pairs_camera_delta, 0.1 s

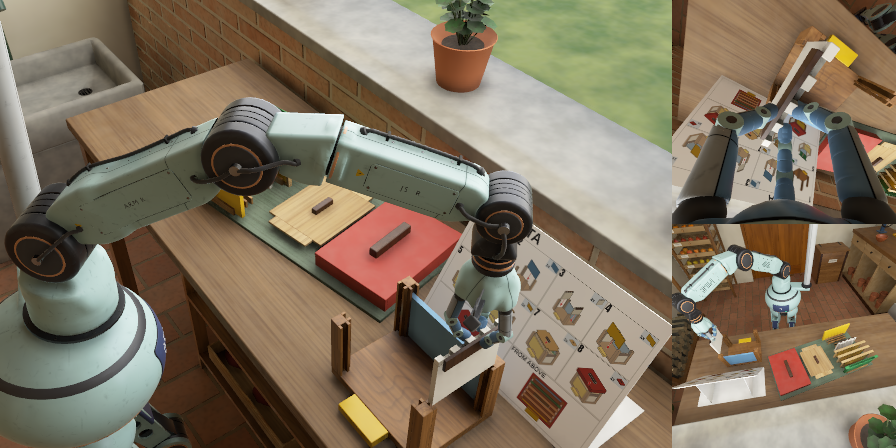R 219 168 1097, 0 75 66, -59 -53 61, 18, tips 0 -16 148, 15 10 147, -14 10 147. Base. Camera 1131, 0 -75 -66

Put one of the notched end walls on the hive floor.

position x=+0 y=+3 z=+4 grip=-15 thumb thumb_x=+0 thumb_y=+19 thumb_z=-10 index index_x=-7 index_y=-13 index_z=-6 middle middle_x=+6 middle_y=-13 middle_z=-6 | base forward=+0 left=+0 turn_left=+0.0
